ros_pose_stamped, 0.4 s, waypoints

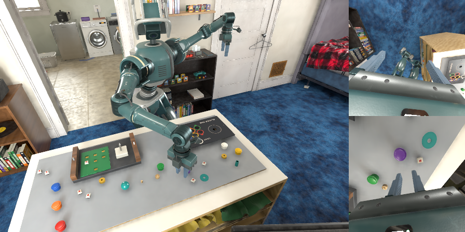R 517 -506 921, 0 1 -100, 100 -8 0, 27. L 370 347 1172, 0 0 -100, 50 -86 0, 110. Base. Camera 761 -941 1573, -43 69 -58, 85 52 -2
right_pose: {position: {x: 0.5166, y: -0.5062, z: 0.9209}, orientation: {x: -0.734, y: -0.680, z: -0.003, w: 0.003}}
right_gripper: {position: 0.0273}
left_pose: {position: {x: 0.3705, y: 0.3471, z: 1.1721}, orientation: {x: 0.966, y: 0.260, z: 0.000, w: 0.002}}
left_gripper: {position: 0.1100}
base: {forward: 0.0000, left: 0.0000, turn_left: 0.000}

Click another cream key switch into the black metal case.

right_pose: {position: {x: 0.5606, y: -0.4900, z: 0.9077}, orientation: {x: -0.710, y: -0.704, z: -0.004, w: 0.000}}
right_gripper: {position: 0.0264}
left_pose: {position: {x: 0.3707, y: 0.3471, z: 1.1726}, orientation: {x: 0.966, y: 0.260, z: 0.000, w: 0.002}}
base: {forward: -0.0006, left: -0.0003, turn_left: 0.000}
